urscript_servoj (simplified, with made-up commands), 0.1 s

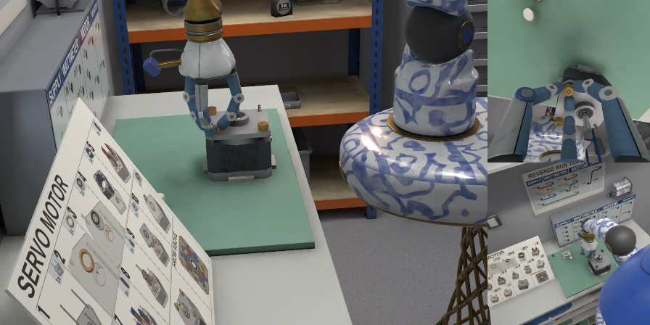R joints -39 19 -38 115 15 51 100, 449 42 115, -2 -1 -100, -29 -96 1, 18, tips 0 -19 147, 17 6 146, -12 8 146. Torso joints 536. Base. Camera 451 1180 583, -4 -90 -43, -100 7 -5
servoj([-0.6834, 0.3381, -0.6691, 2.0075, 0.2559, 0.8986, 1.7454])
rq_move(222)
set_thumb([0.000, -0.019, 0.147])
set_index([0.017, 0.006, 0.146])
set_middle([-0.012, 0.008, 0.146])
set_torso([0.536])
set_base([0.000, 0.000, 0.0000])

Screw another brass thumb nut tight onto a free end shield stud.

servoj([-0.6903, 0.3116, -0.6723, 1.9755, 0.2312, 0.9507, 1.7398])
rq_move(189)
set_thumb([0.000, -0.026, 0.147])
set_index([0.024, 0.012, 0.147])
set_middle([-0.021, 0.013, 0.146])
set_base([0.000, 0.000, 0.0003])
